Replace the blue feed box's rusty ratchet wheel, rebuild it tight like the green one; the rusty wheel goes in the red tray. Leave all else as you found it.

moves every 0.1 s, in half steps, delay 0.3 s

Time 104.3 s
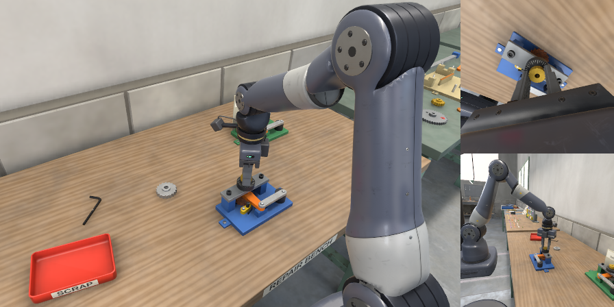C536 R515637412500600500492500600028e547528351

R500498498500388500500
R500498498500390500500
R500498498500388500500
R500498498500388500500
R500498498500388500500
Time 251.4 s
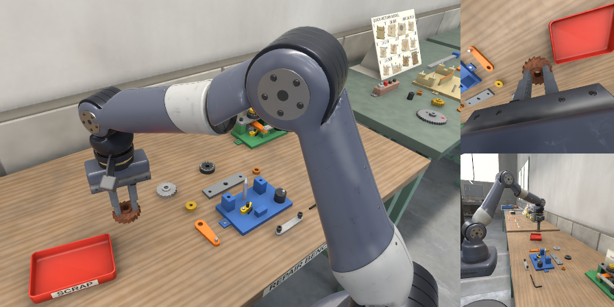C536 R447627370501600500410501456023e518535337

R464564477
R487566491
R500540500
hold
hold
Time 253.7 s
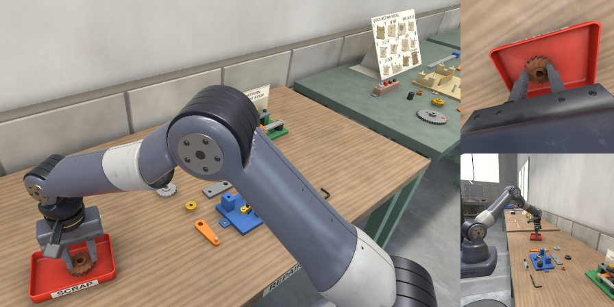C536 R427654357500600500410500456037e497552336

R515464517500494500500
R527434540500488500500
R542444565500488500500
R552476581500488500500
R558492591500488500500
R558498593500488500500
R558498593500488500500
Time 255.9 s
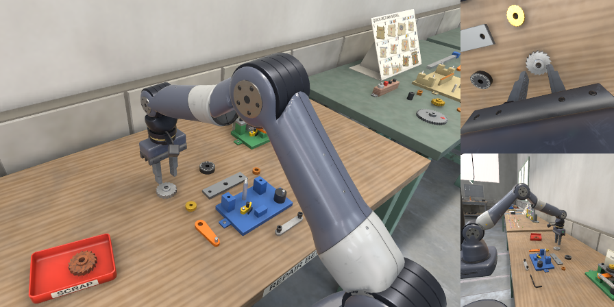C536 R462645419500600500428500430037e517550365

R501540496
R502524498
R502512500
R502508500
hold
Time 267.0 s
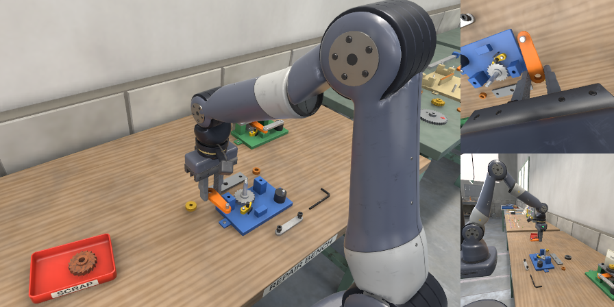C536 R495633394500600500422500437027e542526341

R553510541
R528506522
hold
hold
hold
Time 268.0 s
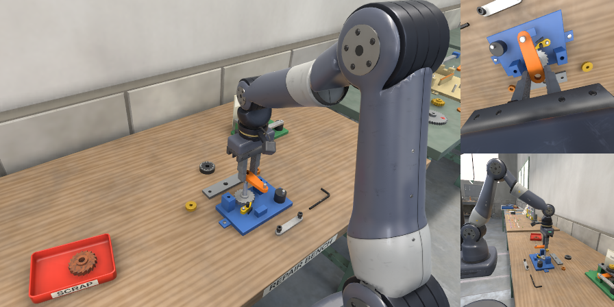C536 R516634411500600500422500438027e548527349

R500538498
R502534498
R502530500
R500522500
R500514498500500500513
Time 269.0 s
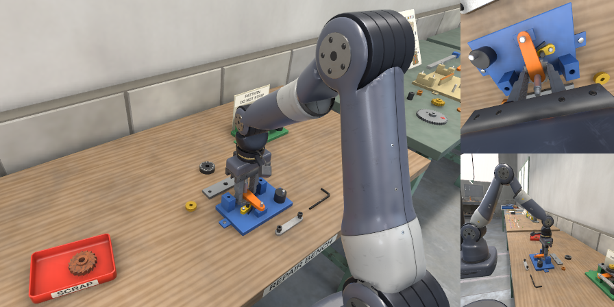C536 R516650411500600500422500438040e544532357

R502458500500490500497
R502418502500478500500
R506404511500474500500
R513416529500474500500
R520442557500474500500
R526470578500474500500
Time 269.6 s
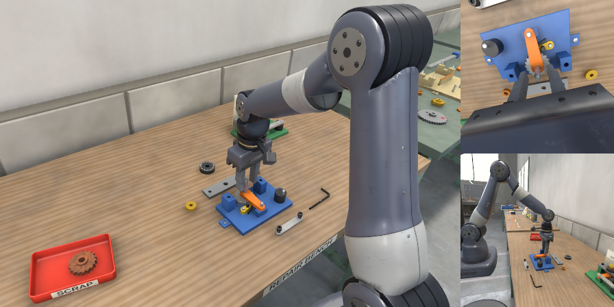C536 R516638412500600500429500430037e546529352

R528490589498474500500
R529500591500474500500
R528518587500474500500
R526536576500474500500
R517562550502474500500
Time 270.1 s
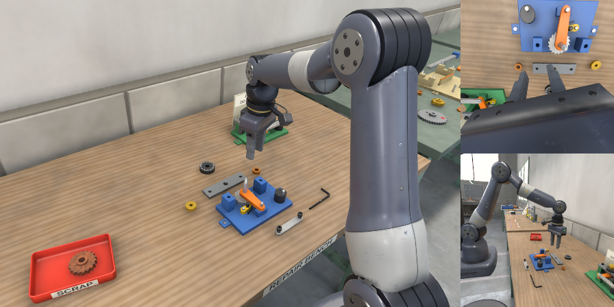C536 R521627428500600500446500416037e549531357

R510580524502474500500
R503578507502474500500
R502560500502476500500
R500532498502484500500
hold
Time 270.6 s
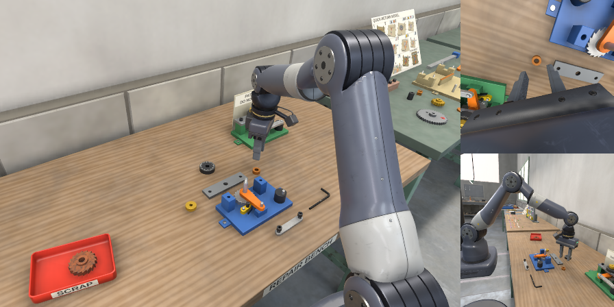C536 R526643445500600499471499404037e548542373

R500498498500500500500
hold
R500502498
R502522498
R502542498
R502538500
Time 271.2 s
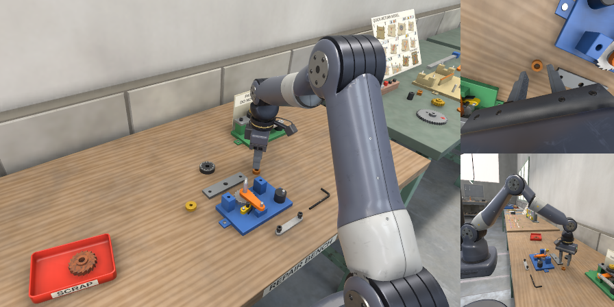C536 R526649445500600500480500402037e547544376

R500524498
R500512498
R500506498
hold
R502500498
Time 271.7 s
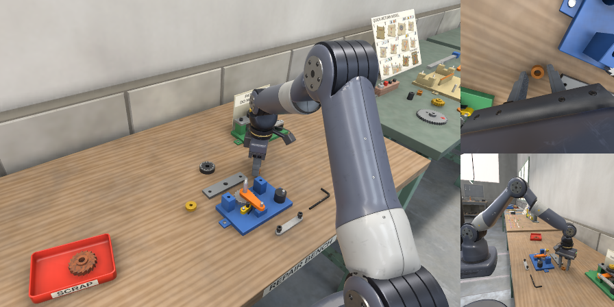C536 R526657445500600500479500402037e546548379

R502500498500500500463
hold
hold
hold
hold
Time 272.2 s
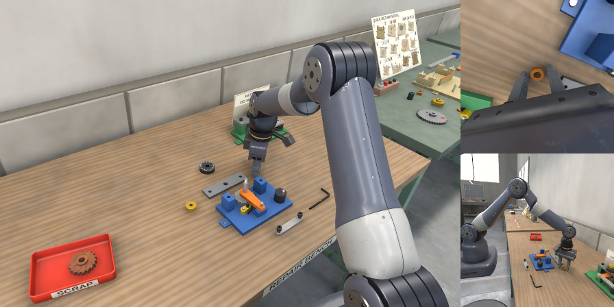C536 R526658445500600500480500402032e546548379

hold
R500486498
R500468498
R500434500
R499408496
R494400478
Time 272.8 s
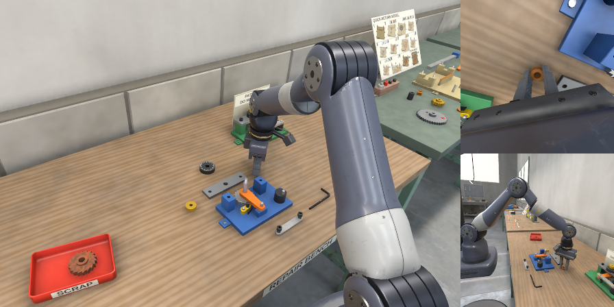C536 R526656445500600500479500402022e546548379

R488412459
R478444433
R471474409
R469492398
R468500400
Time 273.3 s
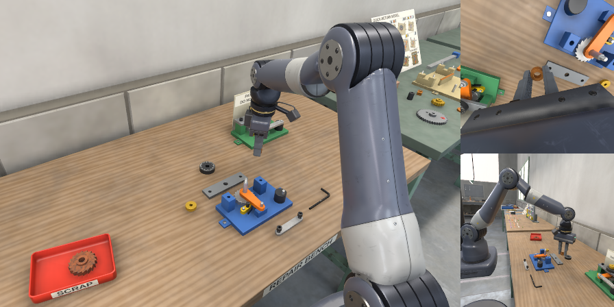C536 R524634439500600500479500402022e548538368

R473506417
R480508437
R490506466
hold
hold
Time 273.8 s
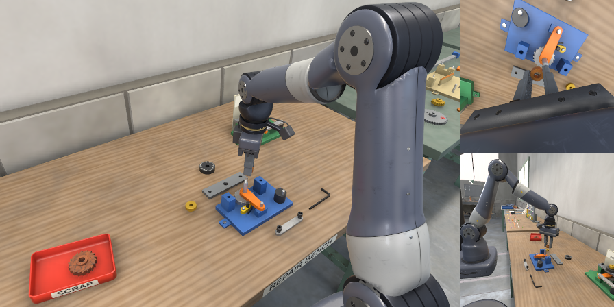C536 R516633414500600500479500402022e548528351

hold
R502506500
R502514500
R500530500
R500542500
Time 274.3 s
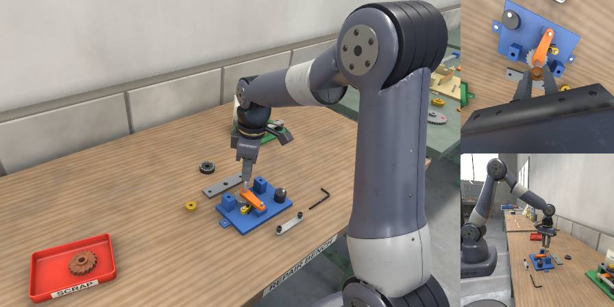C536 R515633412500600500479500402022e548527349

R500544500
R502540500
R502530500
R502520498500500500513
R500508498
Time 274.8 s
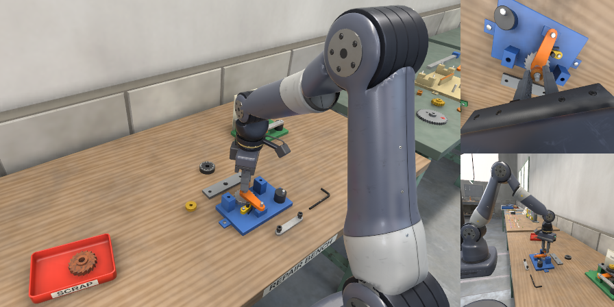C536 R515643412500600500479500402022e546529353

hold
hold
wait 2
R502468500502484500514
R500436502502468500500
R491426513500462500500
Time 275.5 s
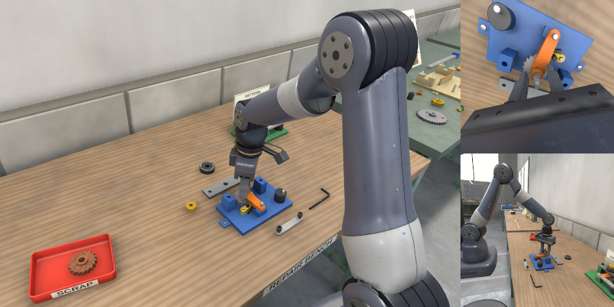C536 R515647412500600500480500402035e544531356

R481436527498460500500
R468460541498460500500
R460484551500460500500
R460512551500462500500
R465534546500462500500
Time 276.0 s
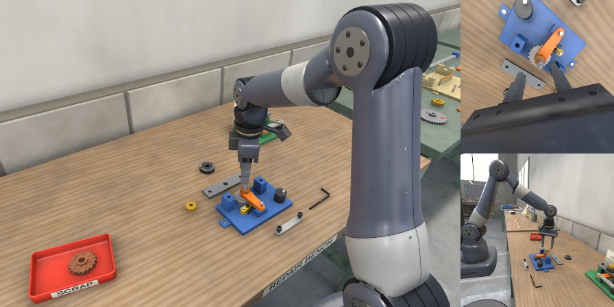C536 R513633415500600500506500400049e546528351

R478554530502462500500
R489564514502462500500
R497560504500462500500
R500548500500464502500
R502526498502476502500
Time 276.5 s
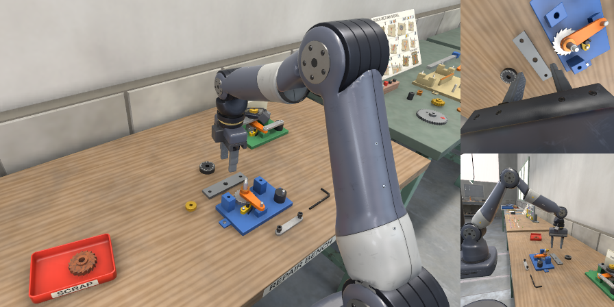C536 R503638427501600500542500409049e539536362

hold
hold
hold
hold
R500522500
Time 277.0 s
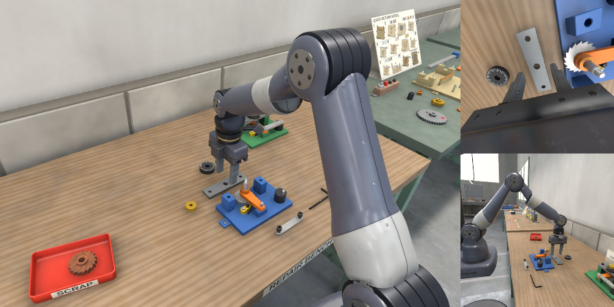C536 R503649427500600500563500423049e537540367

R500544502
R502542502
R502524500
R502512498
R500508498
hold
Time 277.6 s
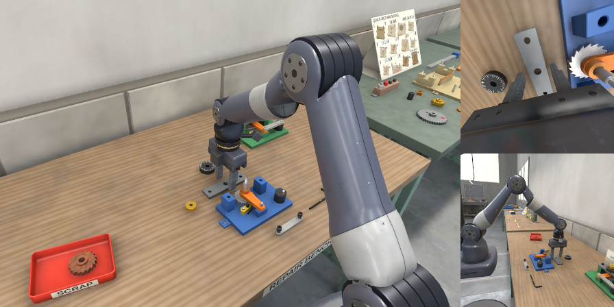C536 R502655428500600500563500422049e535543370

hold
R502498498500500500460
R502498498500500500460
R502498498500500500460
R500498500500500500463
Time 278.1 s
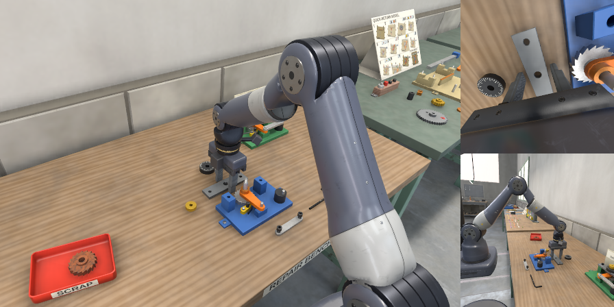C536 R502658428500600500563500422049e535544370

hold
hold
R502498498
hold
hold
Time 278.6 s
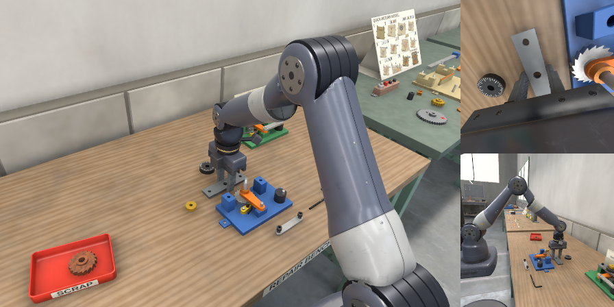C536 R503658428500600500563500422036e535544371

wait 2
R500486498
R500470498
R502438500
R504410499
R511400488
R519410473
R538438450
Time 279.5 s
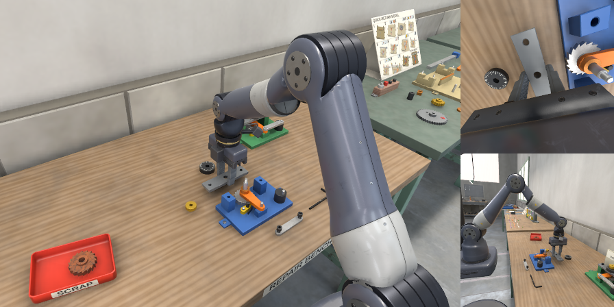C536 R502651428500600500563500422036e536542368

R551468435
R549494436
R538506450
R521506474
R508500491
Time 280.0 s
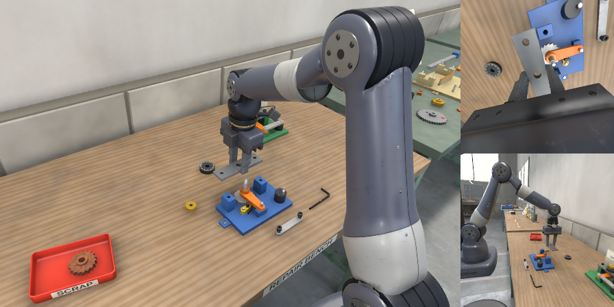C536 R512632417500600500563500422036e545530354

hold
hold
R500502500
R500510500
R500522500
R500532500
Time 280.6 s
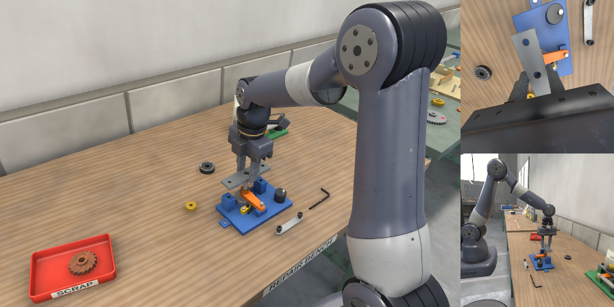C536 R515634412500600500563500422036e548527349

R502532498
R502526498
R500522500
R500514500500500500513
R500508500
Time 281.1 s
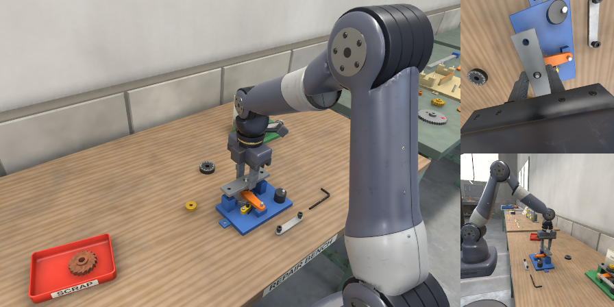C536 R515639412500600500563499422036e546529352

hold
hold
R502498498
hold
hold
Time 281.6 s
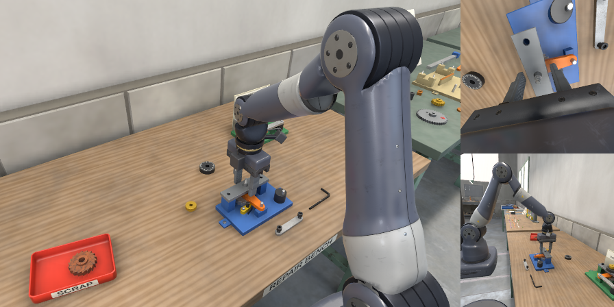C536 R515644412500600500563500422049e545530355

hold
R509462498500486500477
R520426492500470500500
R545430480500464500500
R568456472500464500500
R584480467500464500500
R586494466500464500500
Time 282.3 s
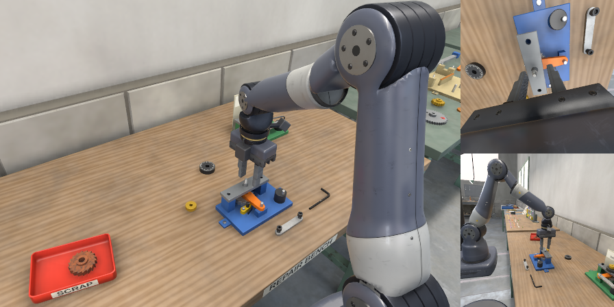C536 R518634411500600500573500432033e548527350

R588502464500464500500
R586508466500464500500
R575528470500462498500
R560550475498462498500
R533558486498464500500
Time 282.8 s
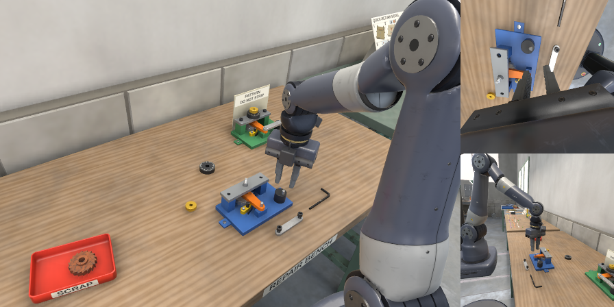C536 R541631403499600500592501460026e558522337

R513554496500466500500
R504532499500478498500
R502510498
R500500500
hold
